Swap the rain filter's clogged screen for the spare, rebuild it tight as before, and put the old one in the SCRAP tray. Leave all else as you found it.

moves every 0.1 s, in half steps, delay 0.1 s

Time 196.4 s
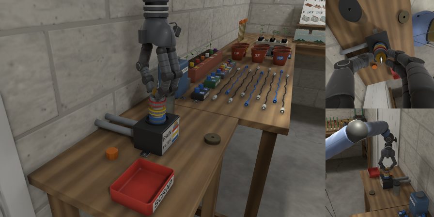C525 R497557403503600497578496437032t500472676i515527678m485527678e594438442

R500498496503408501500
R500498493503402501500
R500496493502400499500
R501496495502400499500
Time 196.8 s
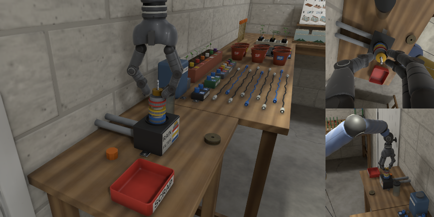C525 R497557402504600500600496503032t500472676i515527678m485527678e593432435

R501498495500400500500
R501498495500400500500
R504498495503398501500e505468469
R504496495503396501500
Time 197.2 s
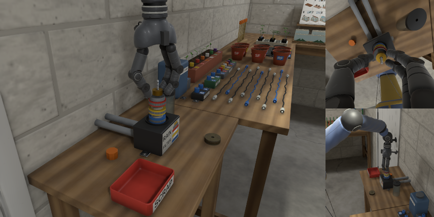C525 R497557402503600503571496571032t500472676i515527678m485527678e594425429

R504496495500396500500e508468470
R503498498500398500500
R503498498502398499500
R503498498502398499500
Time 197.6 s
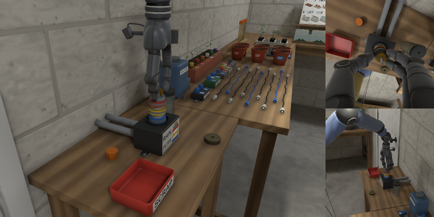C525 R498557401500600504501496600032t500472676i515527678m485527678e596418422

R503496498500400500500
R503496498500416500500
R502496499501454502500
R501498497500486500500
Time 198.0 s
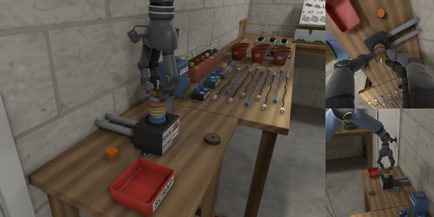C525 R498557402498600503439496579032t500472676i515527678m485527678e598414418

Re496502498
hold
hold
hold
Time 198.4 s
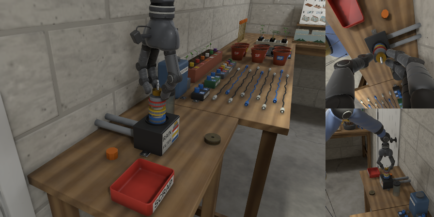C525 R498557402498600503437496578032t500472676i515527678m485527678e598414417

R501498497500502500500t500502500i500497500m500498500
R499498498500506500500t500511500i500489500m500489500
R499498498501512502500t500512500i500488500m500488500
R501498497500524500500t500501500i500499500m500499500
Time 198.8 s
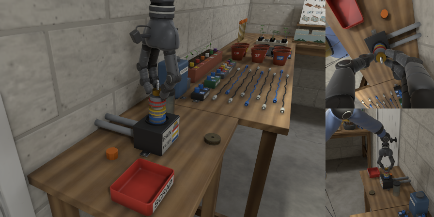C525 R498557402497600503441496581018t500479677i515520679m485520679e598414418

R500498496500554500500t500502499i500498499m500498499
R497500495500584500500t500505497i500496497m500496497
R498498497500598500500i500495498e486528527
R496498498498602501500t500506498i500494498m500494498
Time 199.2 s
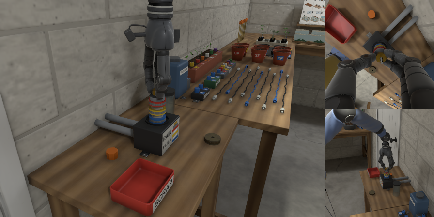C525 R498557402499600504492496600018t500480676i515520678m485520677e596418422

R496496498498602501500t500507497
R498496497500602500500e486532527
R496498498500602500500t500508497i500494498m500494498
R496498498500602500500
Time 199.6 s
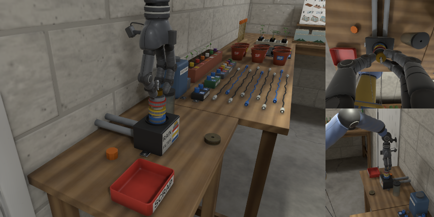C525 R497557402502600503564496577017t500480676i515519678m485520678e594425429

R499496498500602500500e491534531
R499496498498600501500
R499496498498600501500e496536533
R500496500497602499500
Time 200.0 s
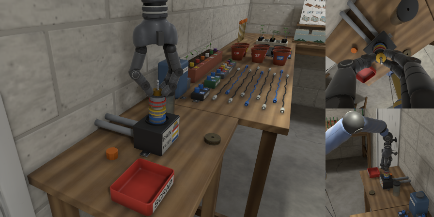C525 R497557402503600500599497512017t500480676i515519678m485519677e593432436

R500496500499602498500
R500496500500602500500e499536533
R502496499500600500500
R502496499500598500500
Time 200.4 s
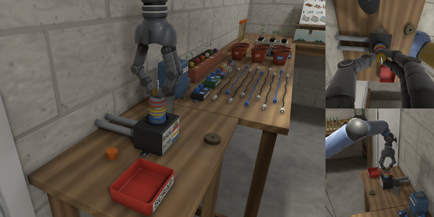C525 R497557403503600498580496440017t500480676i515519678m485519677e594440444

R502498499498596501500e506534529
R502496499498596501500
R502496499500596500500
R502496499500596500500e503530524
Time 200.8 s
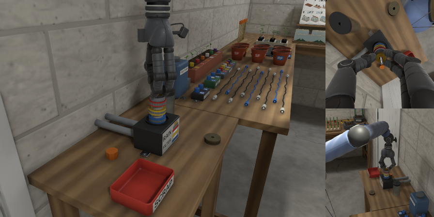C525 R497557403500600496511496401017t500480676i515519677m485520677e595447450

R502496496498594501500
R502496496498594501500e505526520
R502496496500594500500
R502496496500594500500
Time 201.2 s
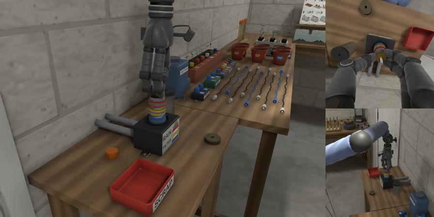C525 R498557403498600497451496413017t500480676i515519677m485519677e596452454

R502496496498592501500e501522513
R501496495498592501500
R501496495500592500500
R500496496500588500500e498496497
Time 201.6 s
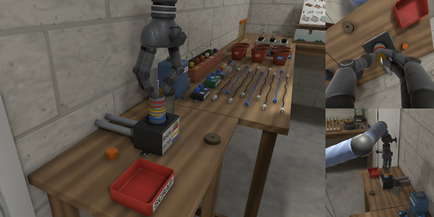C525 R498557403496600499407496464017t500480676i515519678m485519677e596457456

R500496496498588501500e502478487
R501496495500590500500
R500496496500590500500e488510500
R500496496498566501500
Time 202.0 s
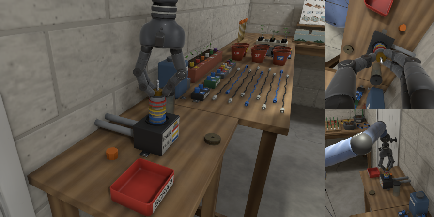C525 R498557402496600501405496530017t500480676i515519677m485519677e595455455

hold
R501496497500506500500t500507498m500495499
hold
hold
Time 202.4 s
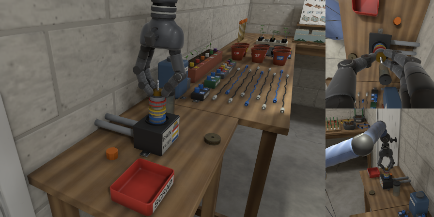C525 R498557402496600501409496542017t500480676i515519678m485519678e594456455

R501496497500492500500t500503499i500497499m500498499e505484492
R500496500500480500500t500499500i500501500m500501500e510462482
R500496500502452499500t500498500i500502500m500502500
R500496500503424501500t500497500i500503500m500504500e512478493
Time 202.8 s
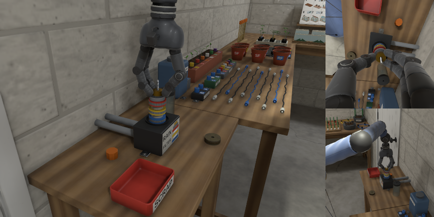C525 R498557402496600501403496525020t500478676i515521678m485520678e596450452

R501500502500408500500t500496500i500504500m500504500
R501498502500404500500t500495500i500504500m500505500e510482494
R498498501500406500500t500496500i500504500
R499496498502406499500
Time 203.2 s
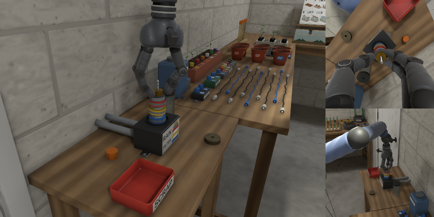C525 R498557403496600498410496456029t500473677i515525678m485525678e598445451

R496496498502404499500e501480486
R497498499503406501500
R496498498500412500500e497480483
R497498499500416500500e494490490
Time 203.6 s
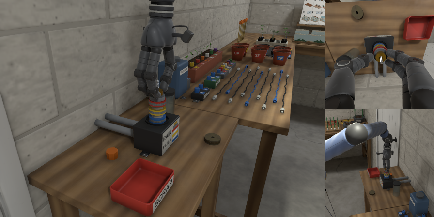C525 R497557403499600496466496406032t500472677i515526678m485526678e598440447

R498496497502414499500
R498498497503408501500
R497496495501404502500
R497496495502404499500
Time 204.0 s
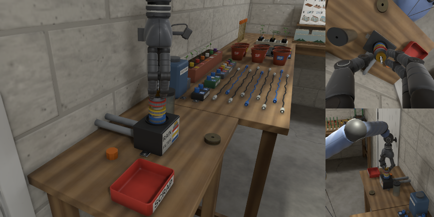C525 R497557403500600496526496403032t500472677i515526678m485526678e597437443

R498498497502402499500e487470463
R497498495502402499500
R499496494501400502500
R499496494501398502500e493468460
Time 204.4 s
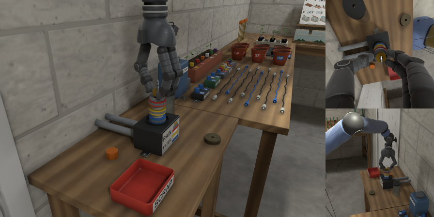C525 R497557403503600498584496446032t500472677i515526678m485526678e595430435

R501498495502398499500
R500496493502400499500
R500498493500400500500e494470459
R501498495501398502500
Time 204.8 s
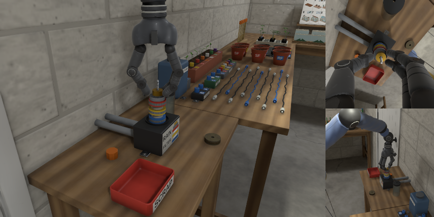C525 R497557402504600501596496529032t500472677i515526678m485526678e594422425

R501498495503398501500
R503496493502396499500e499470456
R502496496500394500500
R504498495500394500500
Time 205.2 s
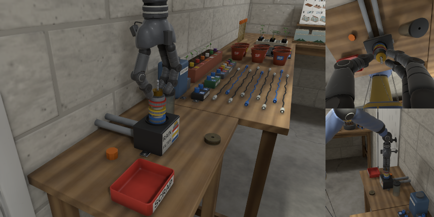C525 R497557402502600503555496583032t500472677i515526678m485526678e594415415

R505498497503396501500e504472460
R503498498503396501500
R502496496500394500500
R503496498500396500500e506480466
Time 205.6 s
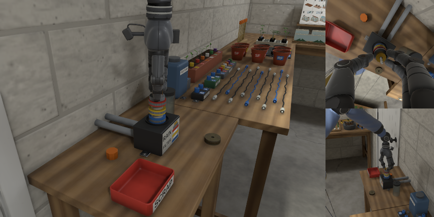C525 R498557401499600504479496598032t500472677i515526678m485526678e596409407

R504498500502406499500
R502496499502442499500
R502498499500480500500
hold
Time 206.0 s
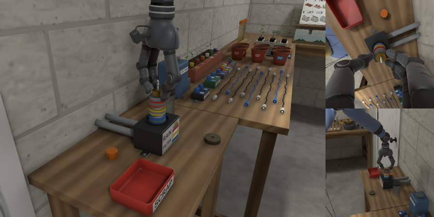C525 R498557402497600503438496579032t500472677i515526678m485526678e597406402

R501498497
hold
R500496496500500500500
Rt500508500i500492500m500492500
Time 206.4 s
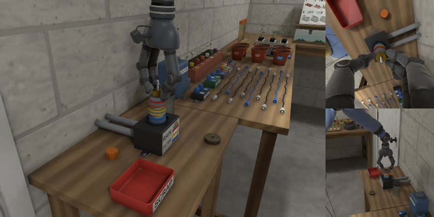C525 R498557402497600503439496579031t500472677i515526678m485526678e597406402

R499498498500504500500t500512500i500488500m500489500e497510518
R499498498500510500500t500511500i500489500m500489500e497518534
R501498497500516500500t500500499i500500499m500500499e499524545
R500500496500536500500t500503497i500499498m500499498e496536560
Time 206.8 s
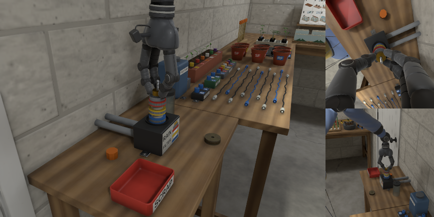C525 R498557402497600503444496583018t500479677i515519679m485520679e597408408

R498500497500570500500t500506496i500496497m500496497
R497498495500594500500t500504498i500498498m500497498
R497498495500602500500i500498499m500497499
R497496495500604500500t500505498i500497499m500496499
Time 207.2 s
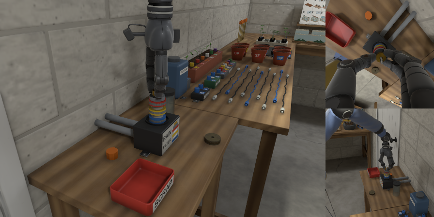C525 R498557402500600504503496600018t500480675i515520677m485520677e596415418

R498496497500606500500i500496499
R496498498498606501500t500506498i500495499m500494499e487536536
R497498499498606501500
R499498498500606500500i500495499
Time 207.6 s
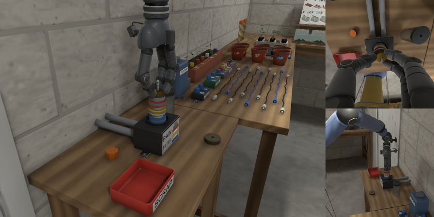C525 R497557402502600502574497567017t500481675i515520677m485520678e594422426

R499498498499604498500
R499498498499604498500t500507498i500495498e494538536
R499498498500602500500
R499496498500600500500e499536538
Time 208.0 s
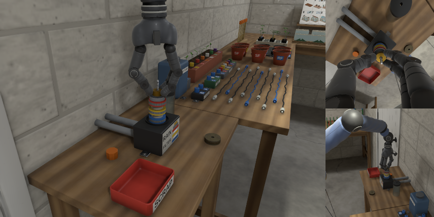C525 R497557403504600500599496487016t500480676i515519677m485519678e593430434

R500498500498600501500
R502498499498600501500e503536536
R501498497500596500500
R501498497500592500500e502522520
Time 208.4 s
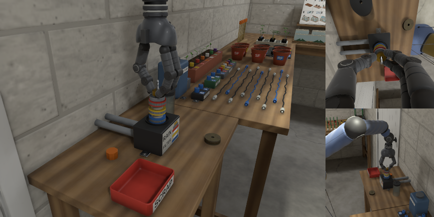C525 R497557403502600497564496423016t500481676i515519677m485519678e595437442

R501498497500588500500
R502498496500584500500e504524523
R501498497498586501500
R502498496498592501500e505530527
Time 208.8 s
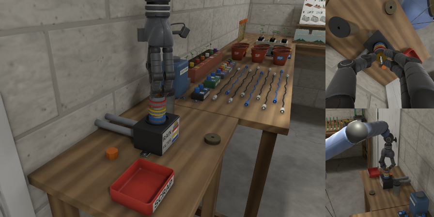C525 R497557403500600496513496401016t500480676i515519677m485519678e596442447

R502498496498596501500
R501498495498598501500e502530522
R501498495498596501500
R501496495500594500500
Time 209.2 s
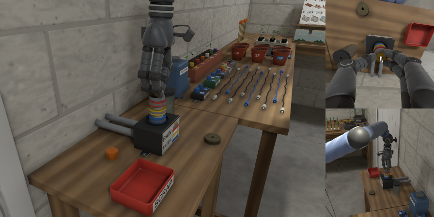C525 R498557403497600497444496418016t500480676i515519677m485519678e597448452

R501498495500594500500e497522514
R501498495498594501500
R500496493498592501500e496520509
R499498494498592501500
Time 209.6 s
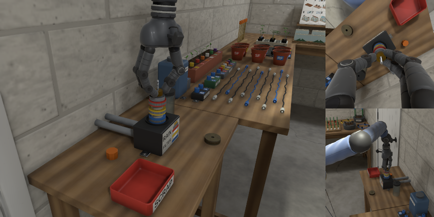C525 R498557403496600499404496474016t500480676i515519677m485519678e597452454

R499498494500594500500e490518506
R499496494498596501500
R499498494500572500500
R500498496500532500500
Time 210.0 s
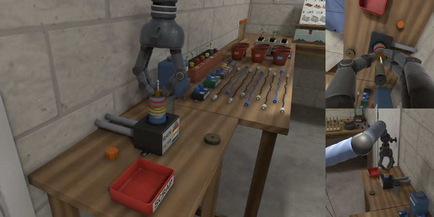C525 R498557402496600501407496537016t500480676i515519677m485519678e594455455

hold
Rt500506498i500496499m500495498
Rt500503499i500498500m500497499
R499496498500494500500t500502500i500499500m500498500e506486494
R499496498500482500500t500499500i500500499m500500501e511464484
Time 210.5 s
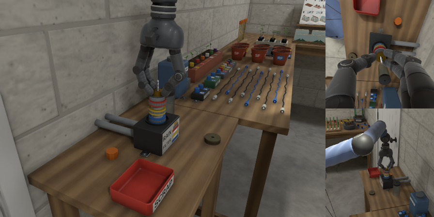C525 R498557402496600501408496539017t500480676i515520677m485519678e595454454

R501496497500456500500t500499500i500501500m500502500e512464486
R500498500501426502500t500498500i500503500m500503500
R501500502501410502500t500497499i500504500m500504499e511486496
R499498503502404499500t500495500i500505500m500506500
